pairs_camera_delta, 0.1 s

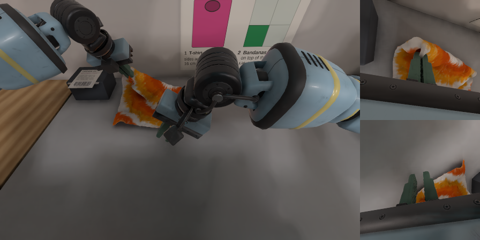R -38 37 407, -46 49 74, -86 -44 -24, 15. L -169 -153 532, 23 25 94, 97 -14 -20, 2. Base. Head 0 45. Camera 360, 0 -71 -71

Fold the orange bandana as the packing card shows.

R: position x=+0 y=-1 z=-5 rotation rx=-2.0 ry=+3.5 rz=+2.1 grip=+4 | L: position x=+1 y=+1 z=-1 rotation rx=-0.5 ry=+0.0 rz=+0.7 grip=-2
